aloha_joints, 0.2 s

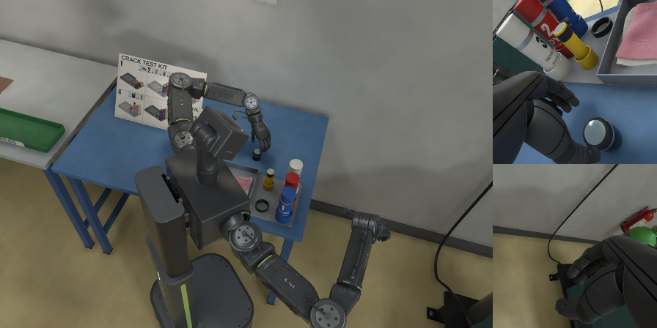R joints 100 83 -86 120 75 -71 40, 480 -347 213, 1 0 -100, 100 0 1, 27, tips 13 20 104, 17 59 105, 3 59 105, -10 59 102, -23 61 92. L joints 100 75 -112 110 122 -58 -65, 423 265 86, 0 0 -100, -6 100 0, 55, tips 13 -6 105, 17 -73 106, 4 -73 105, -10 -73 102, -23 -75 92. Torso joints 696. Base. Camera -258 -655 1356, 36 52 -78, 86 -50 6
[1.751, 1.309, -1.949, 1.916, 2.135, -1.014, -1.135, 0.68, 0.013, -0.006, 0.105, 0.017, -0.073, 0.106, 0.004, -0.073, 0.105, -0.010, -0.073, 0.102, -0.023, -0.075, 0.092, 1.744, 1.444, -1.507, 2.087, 1.303, -1.248, 0.690, 0.33, 0.013, 0.020, 0.104, 0.017, 0.059, 0.105, 0.003, 0.059, 0.105, -0.010, 0.059, 0.102, -0.023, 0.061, 0.092, 0.696, 0.000, 0.000, 0.000]

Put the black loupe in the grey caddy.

[1.676, 1.289, -1.968, 1.890, 2.124, -0.944, -1.187, 0.62, 0.013, -0.009, 0.105, 0.017, -0.071, 0.106, 0.004, -0.069, 0.105, -0.010, -0.069, 0.102, -0.023, -0.072, 0.092, 1.744, 1.443, -1.507, 2.087, 1.303, -1.248, 0.690, 0.33, 0.013, 0.020, 0.104, 0.017, 0.059, 0.105, 0.003, 0.059, 0.105, -0.010, 0.059, 0.102, -0.023, 0.061, 0.092, 0.696, 0.000, 0.000, 0.000]
